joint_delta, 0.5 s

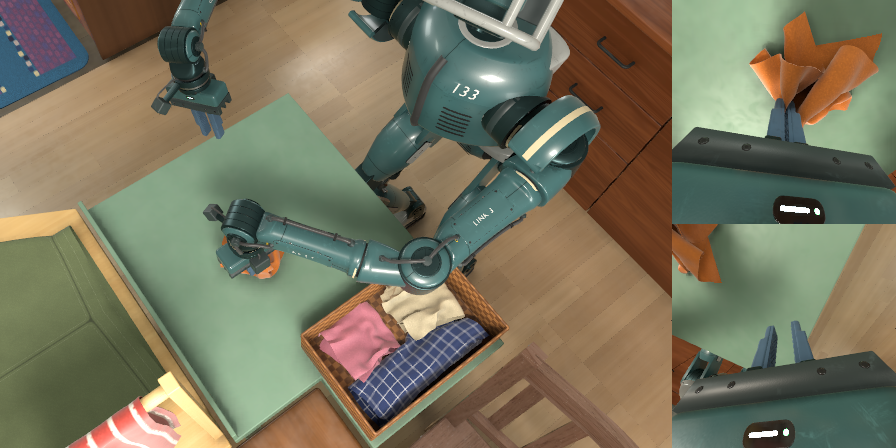R joints 102 61 -100 101 -72 79 8, 458 -260 91, 0 28 -96, 50 -83 -24, 21. L joints 82 6 -81 61 80 -94 -36, 549 12 30, 0 0 -100, -100 0 0, 2. Torso joints 247. Base. Camera 734 437 1212, -28 -31 -91, -79 61 4

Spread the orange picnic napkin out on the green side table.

L500500500497499501498512
